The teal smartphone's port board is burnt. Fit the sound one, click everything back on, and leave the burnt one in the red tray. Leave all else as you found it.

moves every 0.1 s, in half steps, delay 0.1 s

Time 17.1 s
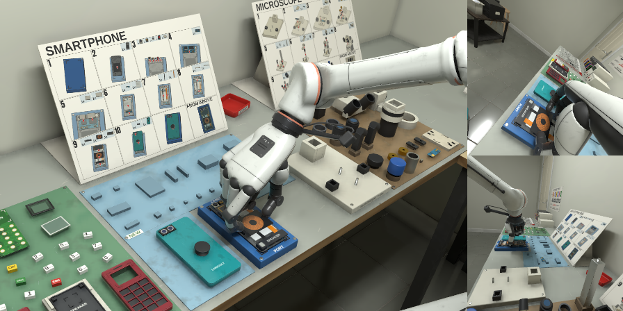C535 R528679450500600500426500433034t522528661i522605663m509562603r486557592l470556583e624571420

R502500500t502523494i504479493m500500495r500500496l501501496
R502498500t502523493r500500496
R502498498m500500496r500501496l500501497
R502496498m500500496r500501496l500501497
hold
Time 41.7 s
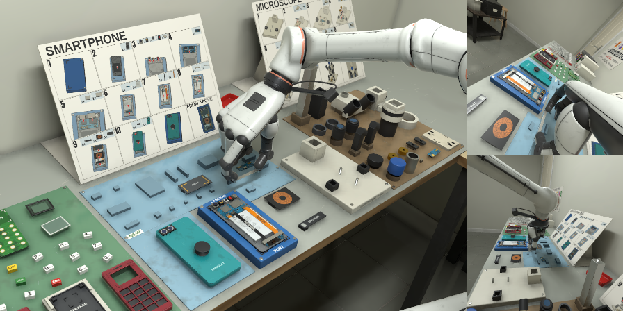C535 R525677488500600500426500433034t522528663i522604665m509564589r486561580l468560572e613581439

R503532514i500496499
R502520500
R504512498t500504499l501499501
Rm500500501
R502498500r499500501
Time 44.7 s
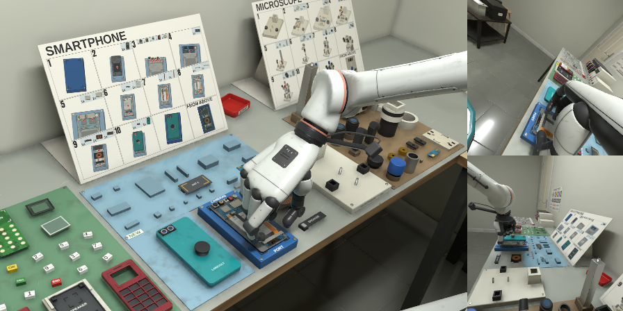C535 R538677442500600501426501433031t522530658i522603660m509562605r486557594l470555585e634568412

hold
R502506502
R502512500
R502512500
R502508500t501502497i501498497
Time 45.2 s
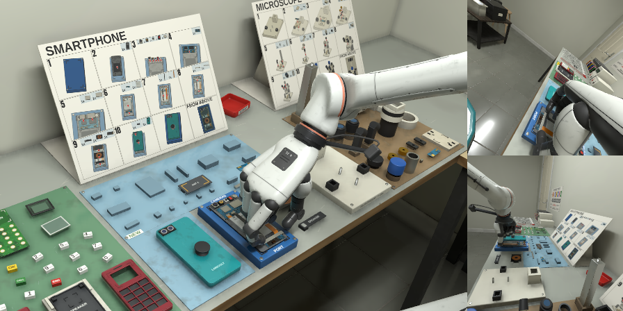C535 R538680442500600501426501433031t522530658i523603660m509562605r486557594l470555585e633569412

R502508500t500504499i500496499m500500499r500500499l500500499
R502506500t501501497i501499497m500500501r499500500l501500500
R502504500t500504500i500496499m500500499r500500499l500500499
Rt500502500i500498499m500500497r500501497l500501497
Rt500503499i500497499m500500495r500500496
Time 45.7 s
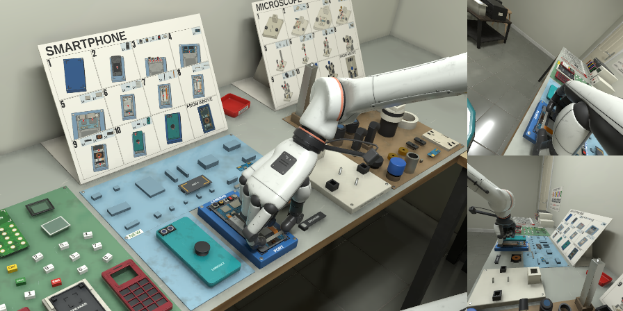C535 R538681442500600500426500433027t523533656i523600657m509562605r486557593l470555584e632569413

Ri501496498m500500496r500501496l501501497
Rm500500497
Rt501504498
R502496500t501505498
Ri501495499r500500499l500500499
R502494500t501507498i501493498m500500499
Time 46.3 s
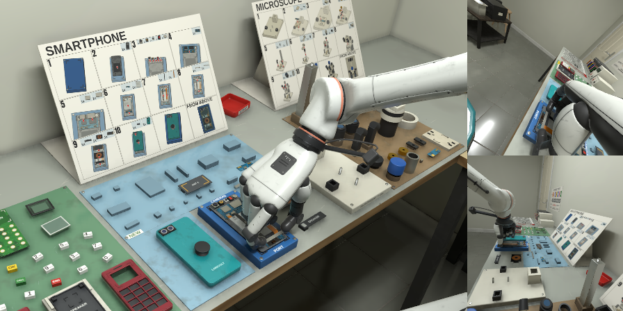C535 R538681442500600501426500433027t523533655i524600656m509562599r486558589l470557580e632569413

R502494500
Rt501509498i501492498m500500498r500501498l500500499
R502496500
R502496500t500510497i501491497l501500499
hold
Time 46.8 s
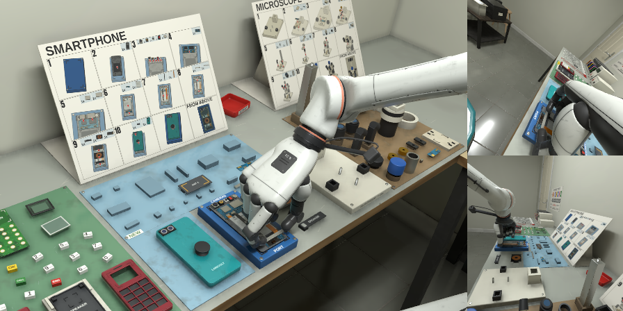C535 R538680442500600501426500433027t524533655i524600657m509562597r486559586l469557579e633569413

R502496500t501511497i502489497m500501498r499500499l501501499
R502496500
R502494500t501512497i502488496r500501498l500501498
R502492500
R502490500t501514496i502487495m500500498r500501498
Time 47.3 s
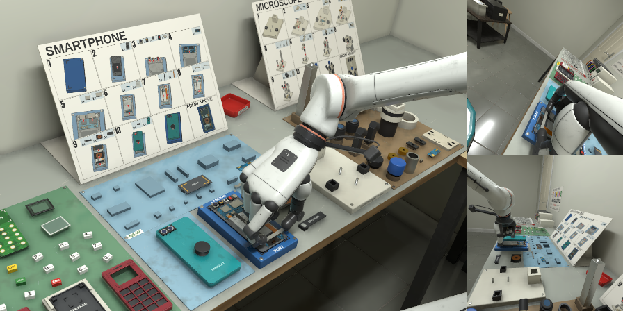C535 R538680442500600501426500433027t523533655i524600657m509563595r486559585l469558577e633569412

R502488502
R502490502t501515495i502486494l500500499
hold
Rt501516495i502484494m500500499r500501498l501500499
hold
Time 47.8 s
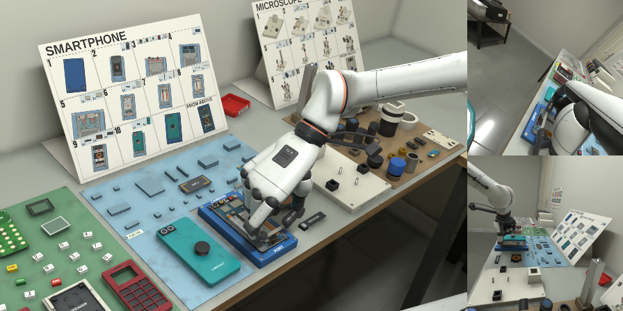C535 R538678442500600501426500433027t523533655i523600657m509563593r486560583l469558575e634568412

R504498502t502517494i503483493m500501498r500501498l501501498
R509490513t501514495i502486495m500501497r499501498l500501498
R519484528500502500500t501512496i502489496r499501498l500501498
R532484551t500510497i501490497m500500498
R541492568t500509497i501492497r500500499
R549506581t500508497
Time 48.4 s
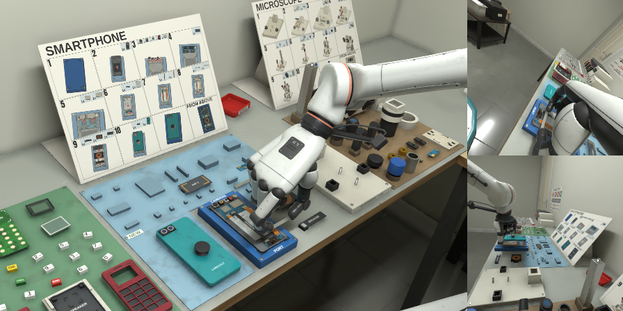C535 R542675448500600501425500434027t524533655i523600657m509564590r485561580l469559573e635568412

R551520583t501507498i501493498
R544536572t501506498i501494498
R534546553r500501499
R521544528
R509532511
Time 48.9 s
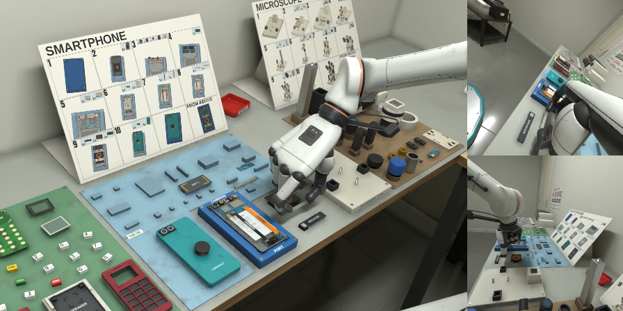C535 R553682467499600500425499434028t524533655i523600657m509564589r486561580l469559573e631570421

R502522502t500505498
R502514500i501495498r500500501
Rm500500501
Rr500499501l501500501
hold
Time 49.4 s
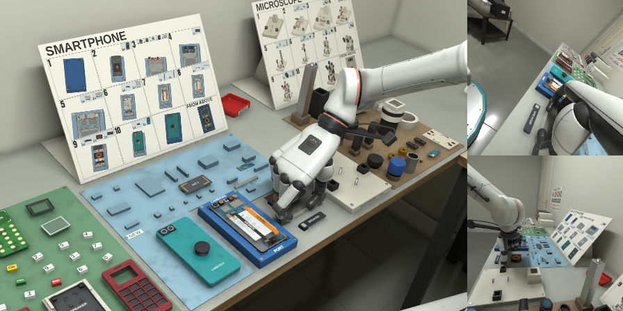C535 R554688469500600500425500434028t524533655i523600657m509564590r486561580l469559573e630571424

Rm500500501
Rt500504499i500496499
Rt500501500i500499500
Rt500499500i500501500m500500499l500500499
R502496500t500498500i500502500l500500499
R502492500t500497500i500503502l500501500
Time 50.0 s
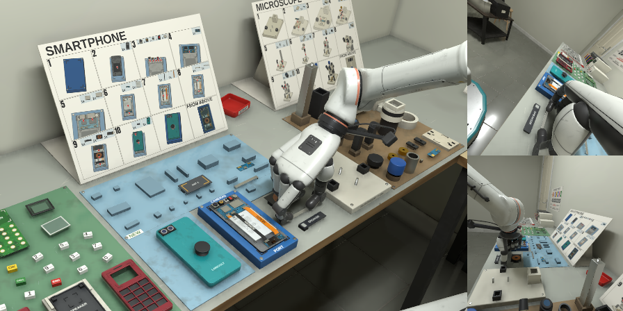C535 R554688469500600501425501434028t524533655i523600657m509564591r486560581l469559573e630571423

R502486500t499496505i499504506m500499503r500499502l500499502
R502480498t497498504m500499508r500496505l501498505
R498470496m500498510r500498509l501496507
R493458495t498500502m500499510r500499507l500499505
R489444491m500500507r500499504l500500504
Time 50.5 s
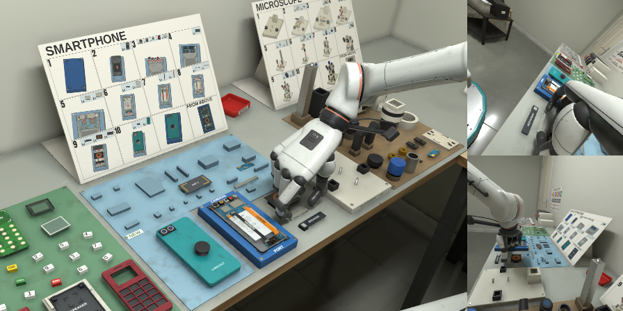C535 R554684469500600501425501434033t521529659i522605663m509562598r486557586l469557578e631570422

R485436490t501500501r500500503l501500502
R485444490i500499499m500500502r500500503l501500502
R489458491r500500503l501500502
R495478494l500500502
hold
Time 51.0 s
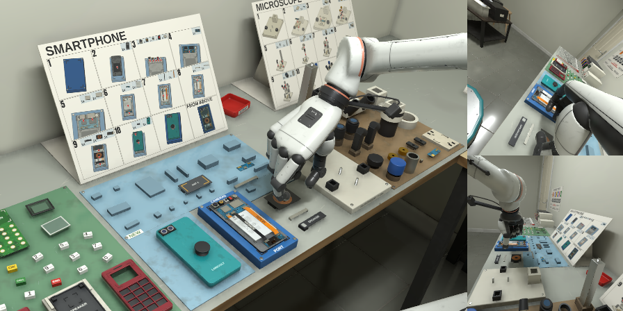C535 R550669466500600501425501434032t522529661i522604662m509562605r486557593l470556582e634569417

Rl500499501
Rl501499501
R502498500i499501501
Rt501496504i499506506
Rt503484513i498519514
Rt502470515i499533514
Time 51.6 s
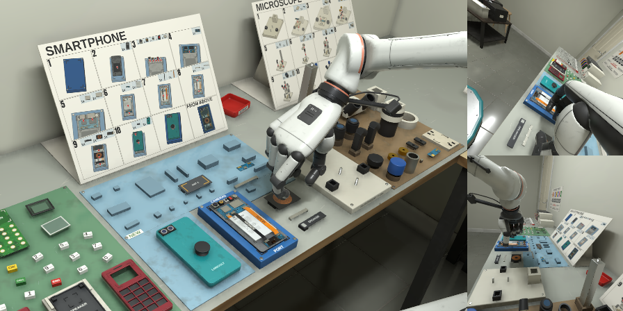C535 R550669466500600501425501434035t522528661i522606664m509561605r486557594l470555584e634569417

Rt495464509i501534507
Rt499473502i502519501
Rt501487499i501509498
Rt501495499i500503499
hold
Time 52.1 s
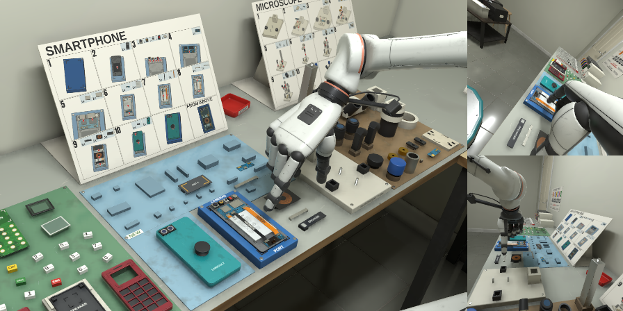C535 R550669466500600501425501434096t522486676i522646677m509561605r486557594l470555584e634569417

hold
hold
R500496498500508500500t500508502i500491502
R498492498500518500500t500513502i500486502
R495492494500528500500t500516501i500483501
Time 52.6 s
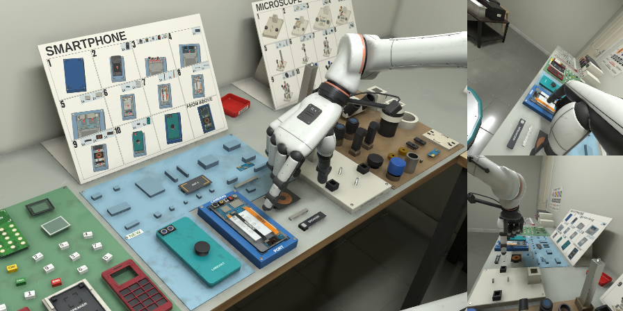C535 R550668466500600501422501437092t522489676i522643678m509561605r486557594l470555584e634569416

R491494491500534502500t500512500i500488500
R489496487500538502500t500510500i500489500
R487496487502538502500t500511500i500488500
R484498486502538502500t500502500i500498500
R484500486502538502500t500506500i500496500m500500497r500501497l500500498
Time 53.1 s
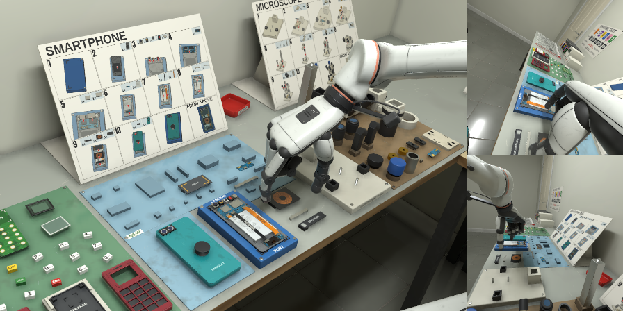C535 R546667463501600500406501466061t522509677i522621678m509561605r486557594l470555584e640568409

R485500488500536502500t500502500m500500501r499500500l500500501
R485500488502536502500t500503500i500496500l500500501
R485502488502538502500t500503500r500500502
R484502486502538502500t500501500i500498500m500501500
R485502488502538502500t500505500i500494500m500500496r500501497l501501497
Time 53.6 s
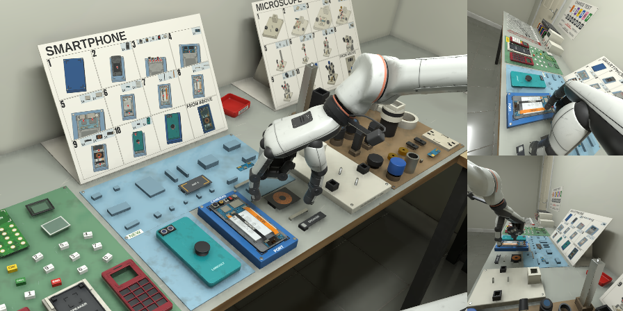C535 R541668460501600500400501501056t522513677i522618678m509561606r486557594l470555585e647567402

R487504487502538500500t500499500i499500500m499500500r499500500l501500500
R487504487502536500500t500504500i500497500m500500499r500500499l500500499
R487506487502534502500t499500500i500503500m500500502r500500502l500499501
R487504489502534502500
R489504491502532500500
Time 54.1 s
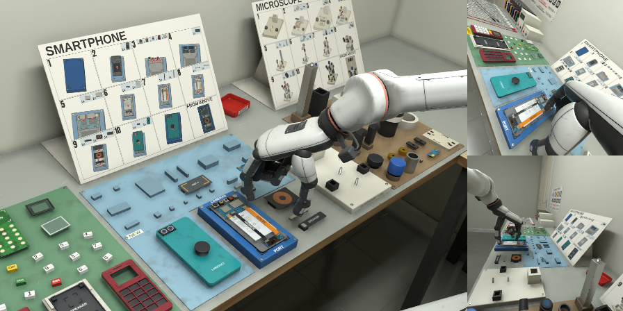C535 R537669457500600500406500535052t521515677i521616678m509562605r486557593l470555584e651568399

R487506491502532500500
R487508491502530500500
R489508491502530500500
R491506493502534502500
R491506495502536502500
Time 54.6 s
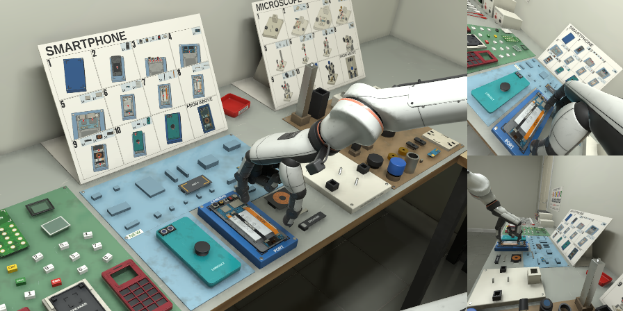C535 R533672454500600500420500561053t521515677i521618678m509562605r486557594l470555584e651568401

R496508496500530500500
R498506498500520500500
hold
hold
R502500500
